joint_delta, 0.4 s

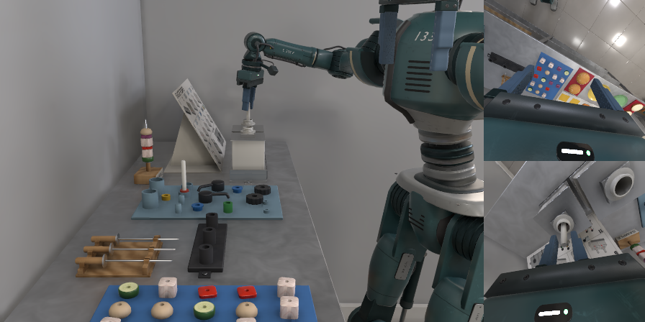R joints 131 107 -116 100 -103 99 -145, 307 -594 1078, 9 -8 -99, 66 76 0, 26. L joints 149 67 -116 106 119 -112 39, 351 348 1294, 0 0 -100, 0 100 0, 110. Torso joints 492. Base. Camera 763 942 1341, -26 -93 -27, -96 27 0

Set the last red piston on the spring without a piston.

R501485532498513533506500 B500500500
